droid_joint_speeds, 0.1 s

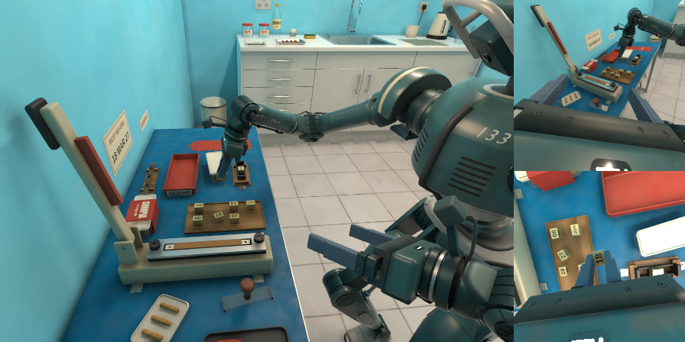R joints 42 44 -25 97 -132 99 27, 539 -340 848, 34 -2 -94, -7 -100 0, 19. L joints 19 49 -7 134 -96 53 -36, 419 124 1013, 50 -83 -24, -83 -39 -39, 110. Torso joints 300. Camera 619 391 1333, -21 -81 -55, -97 24 2

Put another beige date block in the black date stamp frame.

[0.12, 0.32, -0.38, 0.15, 0.03, 0.04, 1.29, 1.00, 0.04, 0.00, 0.00, 0.00, 0.01, 0.02, 0.03, 0.00, -0.010]
